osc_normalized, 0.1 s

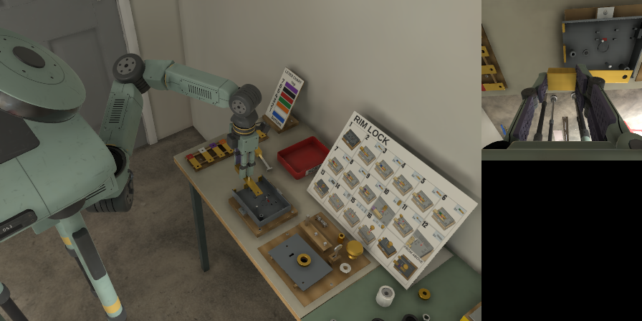R 605 -87 122, -6 0 -100, -17 -99 1, 39. Base. Camera 21 -814 1106, 43 55 -72, 77 -63 -1

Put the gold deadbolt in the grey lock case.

[-0.011, -0.004, -0.064, 0.004, -0.001, 0.017, 0.50, 0.000, 0.000, 0.000]
